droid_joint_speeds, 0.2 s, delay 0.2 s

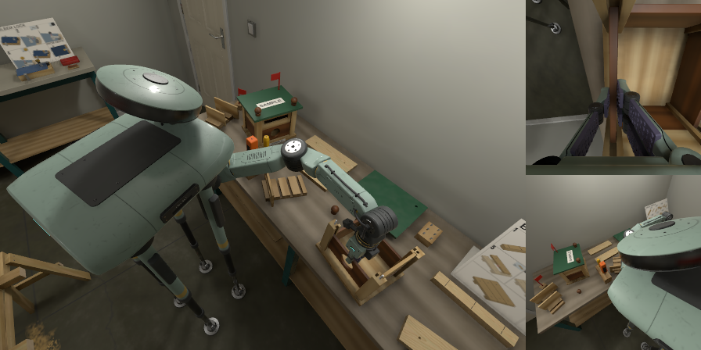R joints 52 109 90 67 -108 -97 -3, 255 -614 140, -1 1 -100, 89 -46 -1, 9. Torso joints 615. Base. Camera -179 -542 957, 54 36 -76, 56 -83 0

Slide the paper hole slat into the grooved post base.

[-0.02, -0.06, 0.02, 0.05, 0.05, 0.05, -0.02, 0.94, 0.000, 0.000, 0.000, 0.00]
